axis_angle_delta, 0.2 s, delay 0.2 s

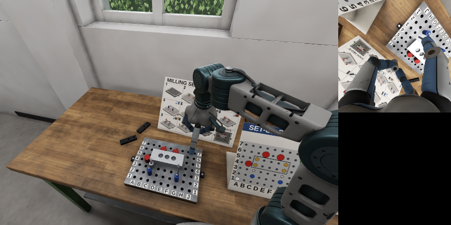R 444 176 1075, 14 3 -99, 5 100 3, 13, tips 0 -16 157, 97 0 156, 0 16 157, -98 0 155. Base. Head 14 43. Camera 20 184 1552, 71 18 -68, 25 -97 0

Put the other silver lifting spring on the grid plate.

position: -7.9 4.0 -2.7; rotation: -0.17 0.78 0.61 7.3; gripper: 0.0; thumb: 0.0 1.0 -0.4; index: 0.0 0.0 0.0; middle: 0.0 -1.6 -0.8; ring: 0.0 0.0 0.0
head: -0.2 0.0
